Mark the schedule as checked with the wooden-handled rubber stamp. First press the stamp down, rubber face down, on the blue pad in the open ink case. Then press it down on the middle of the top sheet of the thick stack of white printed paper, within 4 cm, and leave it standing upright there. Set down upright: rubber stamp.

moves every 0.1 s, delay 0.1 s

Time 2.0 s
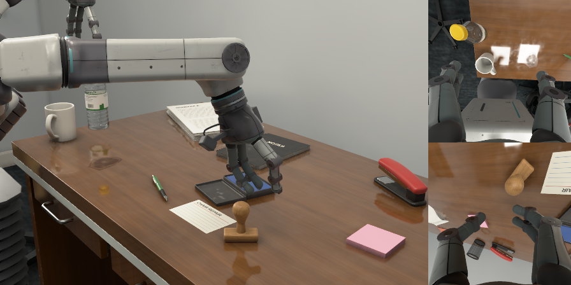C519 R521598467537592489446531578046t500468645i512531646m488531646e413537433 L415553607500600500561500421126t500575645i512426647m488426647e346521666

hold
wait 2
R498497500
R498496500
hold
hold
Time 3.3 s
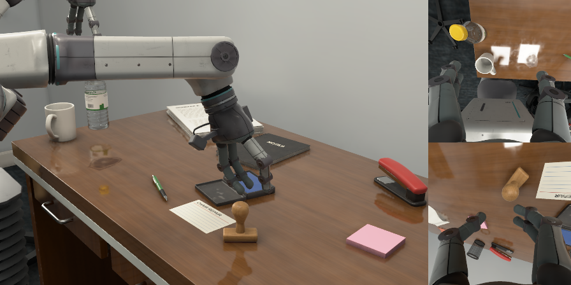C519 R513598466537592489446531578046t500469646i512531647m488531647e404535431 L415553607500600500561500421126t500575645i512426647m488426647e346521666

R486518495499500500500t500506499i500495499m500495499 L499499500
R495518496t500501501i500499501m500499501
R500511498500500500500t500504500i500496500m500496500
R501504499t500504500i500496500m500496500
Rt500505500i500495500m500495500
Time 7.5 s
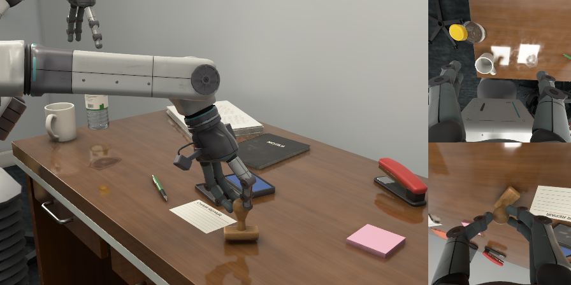C519 R510603464539592495435532569021t500481645i512518646m488520647e400538429 L415553607500600500561500421126t500575645i512426647m488426647e346521666

R500476507500481500500
R501476512500480500500
R502480516500481500500
R503484520500481500500
R503489522500481500500e517513498
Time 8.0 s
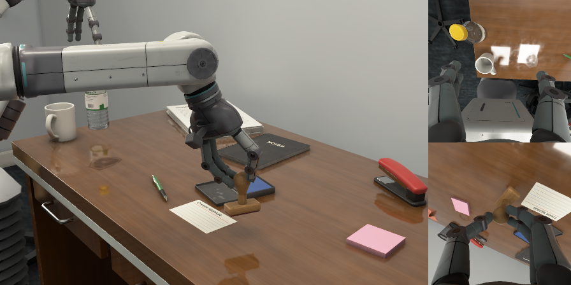C519 R511592471538592509414531540021t500481645i512518646m488520647e402542428 L415553607500600500561500421126t500575645i512426647m488426647e346521666

R503492523500481499500
R503496524500481499500
R503498525500481500500
R503498525500480500500
R503498525500481500500
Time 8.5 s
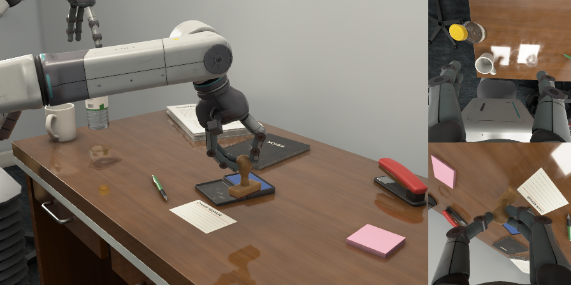C519 R513590482533592521406532512021t500481645i512518646m488520647e410547428 L415553607500600500561500421126t500575645i512426647m488426647e346521666

R503498525500481500500
R503498525500481500500
R503498525500480499500t500514495i500489496
R504498525500480499500
R504498525500481500500
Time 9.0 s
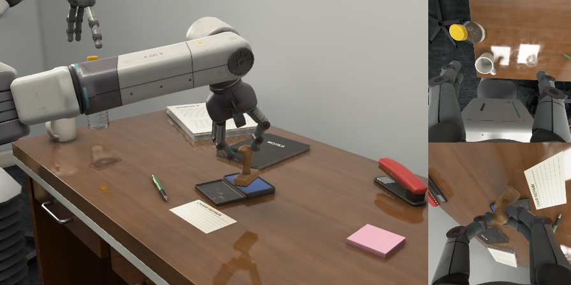C519 R515590496524592531408532478021t500481645i512518646m488520647e421553430 L415553607500600500561500421126t500575645i512426647m488426647e346521666

R503498525500481500500t500512496i500490497m500489496
R503498525500481500500t500509497i500492497m500491497
R504499525501481500500
R504500525501481500500
R503502525500480499500
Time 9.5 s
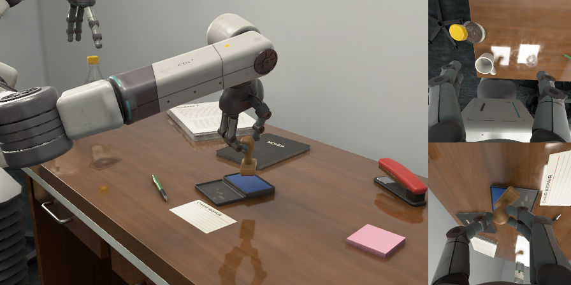C519 R517590509512592538421532448021t500480645i512518646m488520647e436562436 L415553607500600500561500421126t500575645i512426647m488426647e346521666

R503505524500481499500
R503510521500481500500
R502513517500481500500
R501514511500482500500
R499513506500483499500
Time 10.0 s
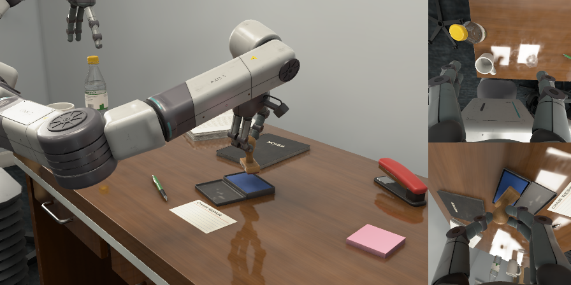C519 R519597520497592540446532422021t500480645i512518646m488520647e447573445 L415553607500600500561500421126t500575645i512426647m488426647e346521666

R499509502500488499500
R498505500500493500500
R499502500500497500500
hold
hold
